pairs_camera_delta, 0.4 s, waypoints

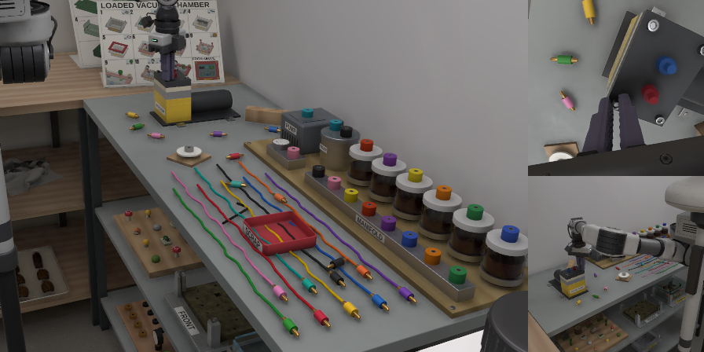R -263 -276 1882, -5 91 41, 47 -35 81, 9. Base. Camera 680, 5 -91 -41

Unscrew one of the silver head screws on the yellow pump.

position x=+0 y=-1 z=+0 rotation rx=+0.6 ry=-10.1 rz=-4.9 grip=+15 | base forward=+0 left=+0 turn_left=+0.0
